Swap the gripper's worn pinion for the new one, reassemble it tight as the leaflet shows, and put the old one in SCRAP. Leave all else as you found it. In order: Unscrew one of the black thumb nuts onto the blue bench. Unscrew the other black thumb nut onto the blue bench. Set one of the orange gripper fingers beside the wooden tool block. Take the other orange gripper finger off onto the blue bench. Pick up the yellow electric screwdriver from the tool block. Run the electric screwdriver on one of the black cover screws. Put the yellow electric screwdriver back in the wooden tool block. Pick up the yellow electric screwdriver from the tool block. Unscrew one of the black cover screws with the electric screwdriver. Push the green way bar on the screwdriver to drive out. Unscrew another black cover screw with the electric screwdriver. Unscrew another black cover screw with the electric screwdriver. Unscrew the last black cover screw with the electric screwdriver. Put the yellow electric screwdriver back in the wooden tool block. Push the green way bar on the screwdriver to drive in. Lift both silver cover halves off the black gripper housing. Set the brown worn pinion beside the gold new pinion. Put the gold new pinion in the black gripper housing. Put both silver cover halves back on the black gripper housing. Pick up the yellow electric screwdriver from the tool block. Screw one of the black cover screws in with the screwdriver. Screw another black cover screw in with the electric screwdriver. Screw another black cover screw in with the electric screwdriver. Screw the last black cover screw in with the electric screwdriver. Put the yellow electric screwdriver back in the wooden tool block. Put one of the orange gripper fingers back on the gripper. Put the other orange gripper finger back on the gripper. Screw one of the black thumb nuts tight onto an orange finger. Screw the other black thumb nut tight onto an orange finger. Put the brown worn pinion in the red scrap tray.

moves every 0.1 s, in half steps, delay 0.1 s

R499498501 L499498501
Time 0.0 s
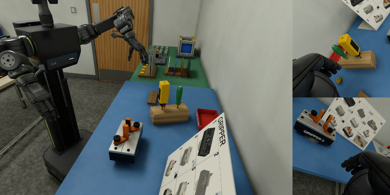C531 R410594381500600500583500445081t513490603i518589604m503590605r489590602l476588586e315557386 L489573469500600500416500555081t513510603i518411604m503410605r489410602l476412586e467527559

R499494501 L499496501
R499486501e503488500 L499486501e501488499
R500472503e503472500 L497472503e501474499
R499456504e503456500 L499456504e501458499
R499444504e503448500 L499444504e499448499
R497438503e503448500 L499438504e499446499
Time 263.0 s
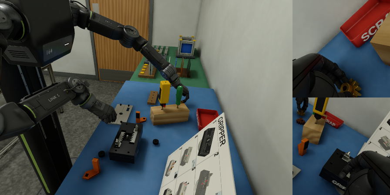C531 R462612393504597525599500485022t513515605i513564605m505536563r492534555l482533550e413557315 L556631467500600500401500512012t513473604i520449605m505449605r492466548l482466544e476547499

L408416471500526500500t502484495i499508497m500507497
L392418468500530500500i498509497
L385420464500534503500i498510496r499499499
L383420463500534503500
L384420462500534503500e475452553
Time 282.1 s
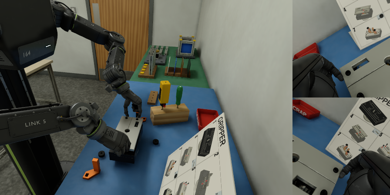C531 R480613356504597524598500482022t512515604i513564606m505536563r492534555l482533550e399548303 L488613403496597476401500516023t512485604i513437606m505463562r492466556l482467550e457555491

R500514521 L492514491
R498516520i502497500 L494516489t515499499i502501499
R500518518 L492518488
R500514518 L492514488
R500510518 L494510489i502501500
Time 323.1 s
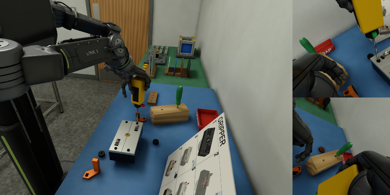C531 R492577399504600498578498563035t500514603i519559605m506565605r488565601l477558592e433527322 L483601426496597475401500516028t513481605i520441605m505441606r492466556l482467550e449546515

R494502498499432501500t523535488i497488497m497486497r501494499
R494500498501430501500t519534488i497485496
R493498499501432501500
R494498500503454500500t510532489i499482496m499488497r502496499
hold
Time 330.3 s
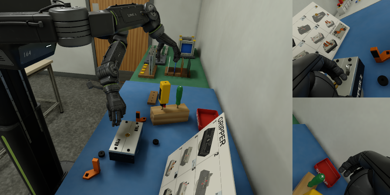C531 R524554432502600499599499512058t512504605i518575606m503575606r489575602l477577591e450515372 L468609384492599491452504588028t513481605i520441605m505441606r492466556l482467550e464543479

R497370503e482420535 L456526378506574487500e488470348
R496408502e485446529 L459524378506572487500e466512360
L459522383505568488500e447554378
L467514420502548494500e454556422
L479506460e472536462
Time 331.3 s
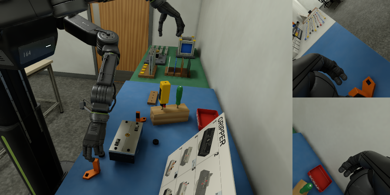C531 R524530433502600499599499512058t512504605i518575606m503575606r489575602l477577591e447499377 L457616352500600500517500599028t513481605i520441605m505441606r492466556l482467550e457545444

R496500499 L500538500500502500500e479544497
L500548500e470560498
L499548501t500495500i500503500m500504500e469560496
L497538503t500493500i500505500m500506500e474546496
L497528503t500493500i500505500m500506500e479534497
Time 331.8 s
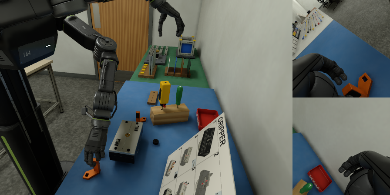C531 R524531433502600499599499512058t512504605i518574606m503575606r489575602l477577591e447499377 L458623352500600500518500598026t513480605i520441605m505441606r492466556l482467550e453553443

L499516501t500494500i500505500m500506500e486522498
Lt500495500i500505500m500506500e489516498
Lt500499500i500505500m500501500
Lt500495498i500502499m500503498e492512501
Lt501486495i499504498m500506497r500500498l500500498
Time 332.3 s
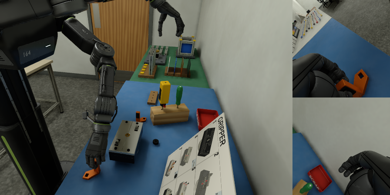C531 R524530433502600499599499512058t512504605i518574606m503575606r489575602l477577591e447499377 L458627352500600500518500598013t513474605i520448606m505448606r492466556l482467550e450558443

Lt502478492i499508497m499510496e493514502
Lt502478491i499510496m499511495r500500497l501500498
Lt502479492l501500498
Lr500500498
Lr500500498l500500498
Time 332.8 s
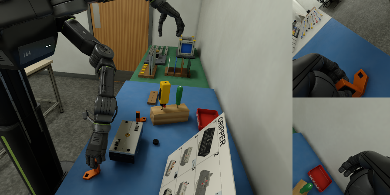C531 R524531433502600499599499512058t512504605i518574606m503575606r489575602l477577591e447499377 L458627352500600500518500598011t513472604i520449605m505449605r492466553l482467548e449560444

Li498509497r500500498l500500498
hold
Lr500500498l500500498
L497494500
L497472500
L499444501r500499498l500499499
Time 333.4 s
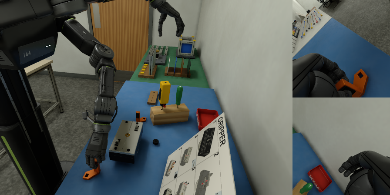C531 R524531433502600499599499512058t512504605i518574606m503575606r489575602l477577591e447499377 L458627352500600500518500598011t513472604i520448605m505449605r492466549l482467544e449560444

L502416507
L508398512
L518390522
L530390529
L548410545r500499499l500499499
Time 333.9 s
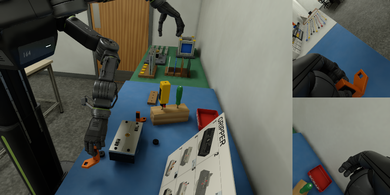C531 R524531433502600499599499512058t512504605i518574606m503575606r489575602l477577591e447499377 L459610354500600500518500598011t513472604i520448605m505449605r492466548l482466543e456553449

L563436559e530464551
L576466568500498500500
L581486572
L578504569
L566516561
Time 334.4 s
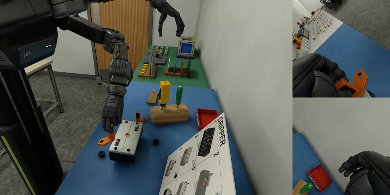C531 R524531433502600499599499512058t512504605i518574606m503575606r489575602l477577591e447499377 L474597366501600499517501599011t513472604i520448605m505449605r492465547l482465543e462546460

L542514540
hold
hold
hold
hold
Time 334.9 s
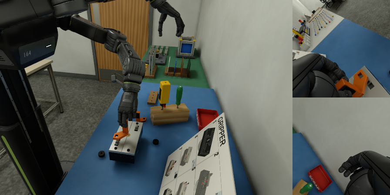C531 R524531433502600499599499512058t512504605i518574606m503575606r489575602l477577591e447499377 L483599374500600499517501599011t513472604i520448605m505449605r492465547l482465543e462547465

hold
hold
hold
L497498497
hold
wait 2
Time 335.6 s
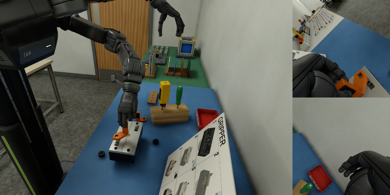C531 R524531433502600499599499512058t512504605i518574606m503575606r489575602l477577591e447499377 L483599374500600500517500599011t513472604i520448605m505449605r492465547l482465543e462547465

L500504503499502501500
L500510506499504504500
L500516506
L500520503
L499522501
L496520499
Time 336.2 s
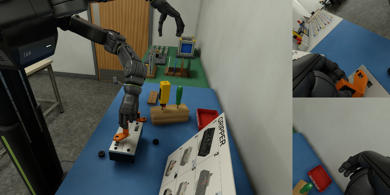C531 R524531433502600499599499512058t512504605i518574606m503575606r489575602l477577591e447499377 L483602375498600499518501598011t513472604i520448605m505449605r492465547l482465543e461549465

L496518499
L494516498
hold
L496504499
hold
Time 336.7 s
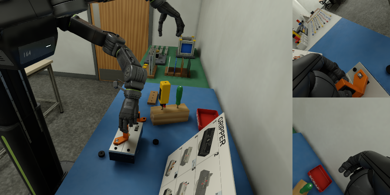C531 R524531433502600499599499512058t512504605i518574606m503575606r489575602l477577591e447499377 L483606374498600499518501598011t513472604i520448605m505449605r492465547l482465543e460551464

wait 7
Lt501482493i499509497m500509496r499499500
Lt500492498i499504499m500504499r500499500
Lt500501500i500499500m499500500r500501500
L497498500t500501500m499499500r500501500
L497480500t500501500i500498500m500498500
L497460500t500501500i500497500m500497500
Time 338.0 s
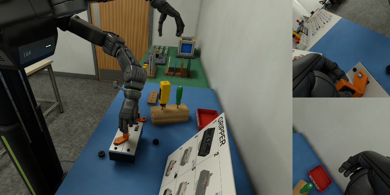C531 R524531433502600499599499512058t512504605i518574606m503575606r489575602l477577591e447499377 L483606374499600499518501598014t513474605i520447605m505448606r492465547l482465543e460551464

L497438500t500504500i500495500m500495500e515466508
L499432507t500503500i500498500m500498500r500500501l500500501
L504444535t500506500i500495500m500495500r500501503
L510466567i500498500r500501506l501502504
L516496600501498499500t500503500i500498500l501502505
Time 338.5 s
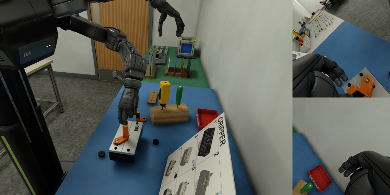C531 R524531433502600499599499512058t512504605i518574606m503575606r489575602l477577591e447499377 L483595376499600499518501598023t513478605i520443605m505443606r492465548l481465543e463545467

L520520616
L520540619r500500502e484516593
L520550616r500500502l500500501e480516586
L520556614501498501500l500500501
L520558614l500500501
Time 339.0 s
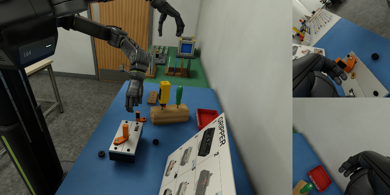C531 R524531433502600499599499512058t512504605i518574606m503575606r489575602l477577591e447499377 L488599400500600499517501598028t513481605i520441605m505440606r492466554l482467548e461547488

L518558615503498500500r500500501l500500501
L518556609
L510540576
L505520537
hold
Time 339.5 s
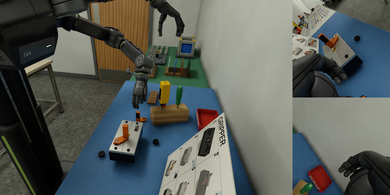C531 R524531433502600499599499512058t512504605i518574606m503575606r489575602l477577591e447499377 L492611424500600500516500599028t513481605i520441605m505440606r492466555l482467549e454551503

L499500499
hold
hold
hold
L497526500
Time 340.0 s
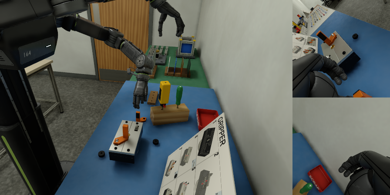C531 R524531433502600499599499512058t512504605i518574606m503575606r489575602l477577591e447499377 L492612425500600500516500599028t513481605i520441605m505440606r492466555l482467550e454552503

L499552499
L497568497e494528476
L498562496t500496500i500502500m500504500e496522478
L499548499500500497500t500494500i500505500m500506500
L499534499t500494499
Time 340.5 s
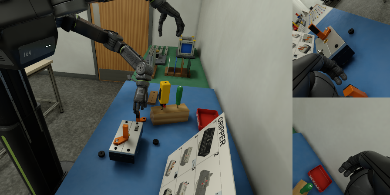C531 R524531433502600499599499512058t512504605i518574606m503575606r489575602l477577591e447499377 L493622425499600500516500599027t513480605i520441605m505441606r492466555l482467550e453556500

L497520500t500495499i500505500m500506499
Lt500495500i500505500m500506500
Lt500497500i500505500m500505500
Lt500502500i500505500m500499500
Lt500493498i499503499m500504498
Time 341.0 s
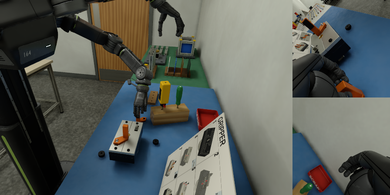C531 R524531433502600499599499512058t512504605i518574606m503575606r489575602l477577591e447499377 L493627425500600500516500599014t513474605i520448606m505448606r492466555l482467550e452558499

L497500500500502500500t501484495i499505498m500507497r500500498l500500498
Lt502478491i498508496m500510495l501500498
L497498497500500500500t502480492r500500497
Lt502480492i498510496m499511495l501500498
Lt502481493i499510497r500500498
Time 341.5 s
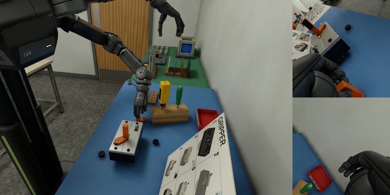C531 R524531433502600499599499512058t512504605i518574606m503575606r489575602l477577591e447499377 L493627425500600500517500599011t513472604i519449605m506449605r492466553l483467548e452558499

Lr500500498l500500498
hold
Lr500500498l500500498
L497494500
L497470500r500500498l500499498
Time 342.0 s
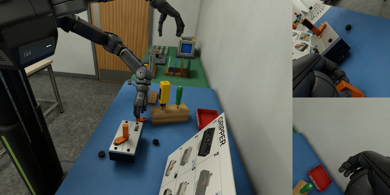C531 R524531433502600499599499512058t512504605i518574606m503575606r489575602l477577591e447499377 L493627425500600500517500599011t513473604i520449605m505449605r492466550l482467544e452558499

L496444496
L495422479
L489414458r500499499l500499499
L485408433
L479408415
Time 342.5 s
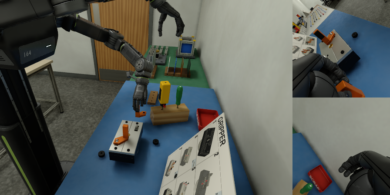C531 R524531433502600499599499512058t512504605i518574606m503575606r489575602l477577591e447499377 L492614421501600500517500599011t513473604i520449605m505449605r492466548l482465543e454553501

L476414401e534468444
L475426395r499499499e533470433
L473448385e529478416
L472470378e523490402
L474494391e513500407
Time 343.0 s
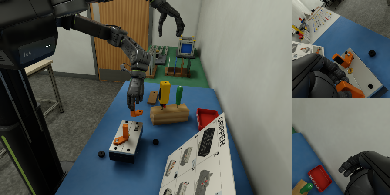C531 R524531433502600499599499512058t512504605i518574606m503575606r489575602l477577591e447499377 L487598398500600500517500599011t513473604i520449605m505449605r491465547l482465543e461546489

L479510415
L486512450
hold
hold
hold
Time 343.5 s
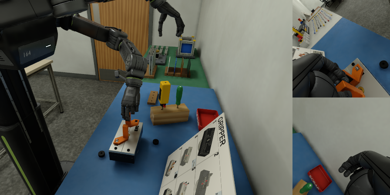C531 R524531433502600499599499512058t512504605i518574606m503575606r489575602l477577591e447499377 L484599384500600500517500599011t513473604i520449605m505449605r491465547l482465542e462547475

hold
L499506499496498499500
L499512499
L497518500496498499500
L497518500
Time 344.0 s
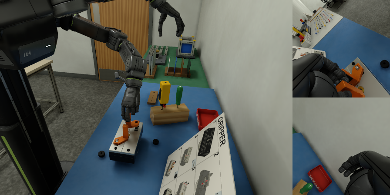C531 R524531433502600499599499512058t512504605i518574606m503575606r489575602l477577591e447499377 L485600384500600498516502599011t513473604i520449605m505449605r491465547l482465542e462548475

L497520500
L497520500
L497520500
L499516501
L499510501
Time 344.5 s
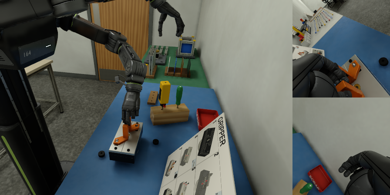C531 R524531433502600499599499512058t512504605i518574606m503575606r489575602l477577591e447499377 L485606384501600498516502599011t513473604i520449605m505449605r491465547l482465542e461551475

hold
hold
hold
L499502499t501485495i498508497m500508497r500499500
L499502499500502500500t500495499i499503499m500503499
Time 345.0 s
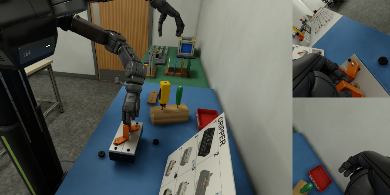C531 R524531433502600499599499512058t512504605i518574606m503575606r489575602l477577591e447499377 L485606385501600497516502599011t513473604i520449605m505449605r491465547l482465542e461551475

Lt500501500i500499500m500499500r500501500
L497496500500500500500t500501500r500501500
L497472500t500502500i500498500m500498500
L499446501t500499500i501500500m500500499
L503430500501496499500t500503500i500497500m500497500
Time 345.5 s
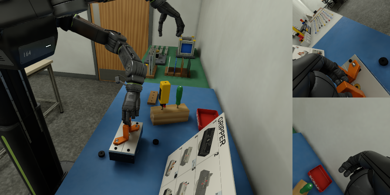C531 R524531433502600499599499512058t512504605i518574606m503575606r489575602l477577591e447499377 L485604384501600497516503599016t513475604i520447605m505447605r491465547l482465542e461551475

L511434502501488499500t500508500i500491500m500491500r500501502l500501501
L537466506501464501500t500512500i500488500m500487500r500501505l500502504e509474508
L564502512501440501500l500501503
L580542515501428501500i500495500m500495500l501501505
L583568515501426501500r500500502
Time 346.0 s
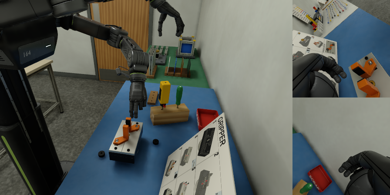C531 R524531433502600499599499512058t512504605i518574606m503575606r489575602l477577591e447499377 L493596386501600499492501600038t513486604i520435605m505435605r491466552l482467546e463545477

L576590514500432500500l500500503
L569608513500436500500r500500502
L564618512501440499500l500500501
L560618511501444499500r500500502
L539586508503462497500
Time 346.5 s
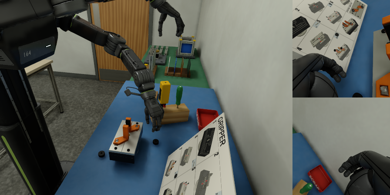C531 R524531433502600499599499512058t512504605i518574606m503575606r489575602l477577591e447499377 L510617389499600499445500583040t513487604i520434605m505434605r492466554l482467550e460553472

L517544505501480496500
hold
hold
hold
L498518496500500500500
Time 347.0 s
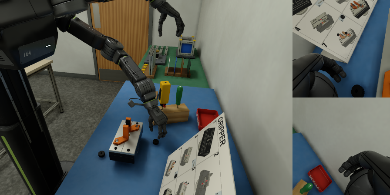C531 R524531433502600499599499512058t512504605i518574606m503575606r489575602l477577591e447499377 L514626390500600500435500576040t513487604i520434605m505434605r492466555l482467550e457557465

L499536492
L498548490
L497546495t500497500i500503500m500503500
L497538497t500491500i500509500m500508500
L496528499t500498500i500501500m500501500
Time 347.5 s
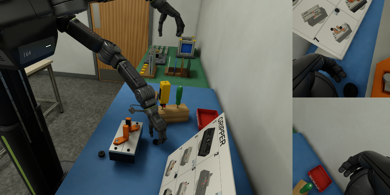C531 R524531433502600499599499512058t512504605i518574606m503575606r489575602l477577591e447499377 L514635389500600500435500576034t513484604i520438606m505437605r492466555l482467550e454561458

L497516500t500493499i499503499m500503499r500500499
Lt500498500i500505500m500504500r500500501
L496500502500502500500t500497500i500505500r500500501
Lt500498500i500504500m500504500
L494496500t500497500i500501500m500503500
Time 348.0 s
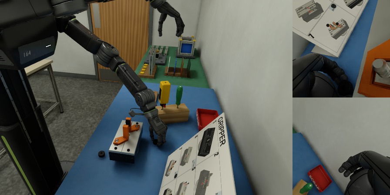C531 R524531433502600499599499512058t512504605i518574606m503575606r489575602l477577591e447499377 L514637389500600500435500576024t513480604i520443605m505443605r492466556l482467550e453561455

Li499503499r500500499
Lt501491498i499505499m500504499r500500498l500500499
Lt501486496i499508498m500506497r500500497l501500498
L496498502500498500500
Lt501486496i499508498m499507497r500500498l501500498
